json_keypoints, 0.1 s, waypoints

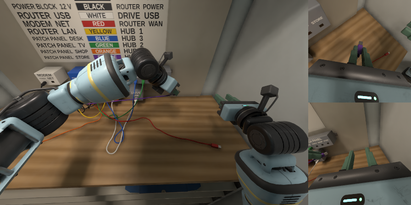R 530 -269 213, 98 0 -20, 0 -100 -1, 34. L 589 -87 200, 39 -56 -73, -81 -59 2, 14. Base. Head 0 40. Camera 189 1 475, 76 0 -64, 0 -100 0
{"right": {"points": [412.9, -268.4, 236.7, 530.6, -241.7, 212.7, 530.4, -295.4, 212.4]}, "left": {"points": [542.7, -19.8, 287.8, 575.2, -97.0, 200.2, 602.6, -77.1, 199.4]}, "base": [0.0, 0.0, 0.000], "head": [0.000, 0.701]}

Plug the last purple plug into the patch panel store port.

{"right": {"points": [412.6, -269.6, 237.2, 530.0, -242.9, 212.5, 529.9, -296.6, 212.3]}, "left": {"points": [538.7, -26.6, 285.4, 585.6, -97.2, 199.9, 600.6, -83.6, 199.3]}, "base": [0.0, 0.8, 0.000], "head": [-0.001, 0.692]}
